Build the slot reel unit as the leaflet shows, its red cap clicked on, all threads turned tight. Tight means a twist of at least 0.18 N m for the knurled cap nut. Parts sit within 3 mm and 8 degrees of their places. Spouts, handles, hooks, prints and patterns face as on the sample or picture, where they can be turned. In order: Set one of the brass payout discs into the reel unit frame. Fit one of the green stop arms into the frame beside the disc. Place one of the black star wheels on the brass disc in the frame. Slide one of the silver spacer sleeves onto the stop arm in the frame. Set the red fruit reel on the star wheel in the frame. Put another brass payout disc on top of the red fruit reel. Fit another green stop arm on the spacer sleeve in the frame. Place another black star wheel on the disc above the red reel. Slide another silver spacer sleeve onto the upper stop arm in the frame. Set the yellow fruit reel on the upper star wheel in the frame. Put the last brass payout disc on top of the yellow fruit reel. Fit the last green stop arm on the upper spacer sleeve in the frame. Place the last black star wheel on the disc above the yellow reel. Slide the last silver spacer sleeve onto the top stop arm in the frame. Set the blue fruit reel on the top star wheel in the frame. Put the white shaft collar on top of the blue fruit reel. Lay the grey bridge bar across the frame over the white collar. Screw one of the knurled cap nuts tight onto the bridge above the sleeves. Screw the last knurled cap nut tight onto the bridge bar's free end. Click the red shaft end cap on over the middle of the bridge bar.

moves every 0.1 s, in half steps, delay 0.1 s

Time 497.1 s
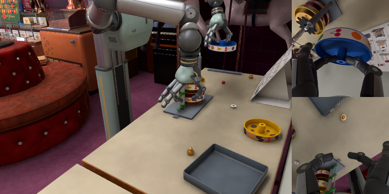C526 R536604450499600500404499473034t500474629i523602629m500525630r477602629e467510466 L590574547506586449594513532017t500521630i523422645m500486631r477417643e589506659

L403488456500474500500e489458411
L403490456500474500500e480456398
L405490458500474502500e469454395
L409490460500474502500
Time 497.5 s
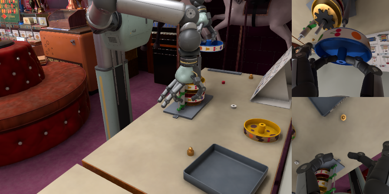C526 R536604450499600500404499473034t500474629i523602629m500525630r477602629e467510466 L570571537517586452586512550017t500521630i523422645m500486631r477422645e586496640

L422492467500478500500
L436496475498482500500
L461504487498488502500
L480510494500494502500
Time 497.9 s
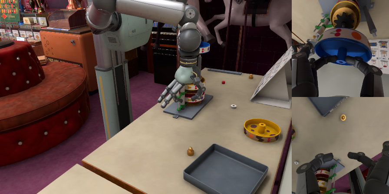C526 R536604450499600500404499473034t500474629i523602629m500525630r477602629e467510466 L553570529525586455576512564017t500521630i523422645m500486631r477422645e577488619

L492508499
hold
hold
hold
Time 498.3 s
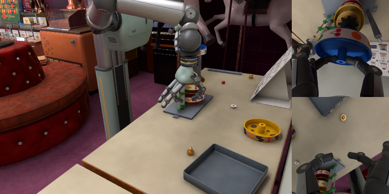C526 R536604450499600500404499473034t500474629i523602629m500525630r477602629e467510466 L551572527525586456574513566017t500521630i523422645m500486631r477422645e576488615

L500496504
hold
L501496506
L501496506
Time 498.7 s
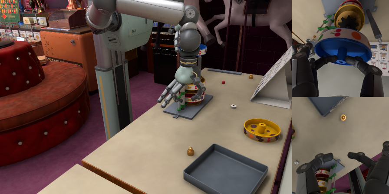C526 R536604450499600500404499473034t500474629i523602629m500525630r477602629e467510466 L551572527525586456574513566017t500521630i523422645m500486631r477422645e576488615

hold
hold
L500508506
L501516506
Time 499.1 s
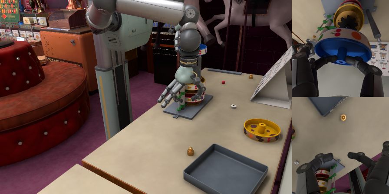C526 R536604450499600500404499473034t500474629i523602629m500525630r477602629e467510466 L551572528525586455574513566017t500521630i523422645m500486631r477422645e576488616

L501518506
L501516506
L500510506
hold
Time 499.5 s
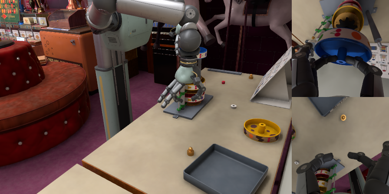C526 R536604450499600500404499473034t500474629i523602629m500525630r477602629e467510466 L552576528525586456574513566017t500521630i523422645m500486631r477422645e577490615

hold
hold
hold
L498498504500498498500
L496504504498498496500
